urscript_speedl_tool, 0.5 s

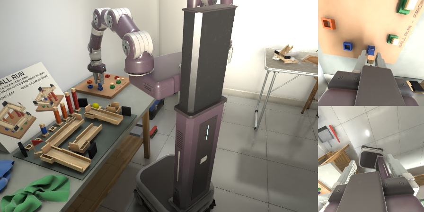R 380 469 1317, 0 100 -1, 86 0 -51, 94. L -386 610 1300, -1 100 0, 93 0 -38, 30. Base. Camera 690, 0 52 85, 100 0 0

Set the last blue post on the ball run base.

speedl(in_tool([0.000, 0.000, 0.000, 0.00, 0.00, 0.00]), a=5) # right
rq_move(0) # right
speedl(in_tool([-0.022, 0.001, -0.088, 0.00, 0.00, -0.07]), a=5) # left
rq_move(173) # left
set_base([0.000, 0.000, 0.000])
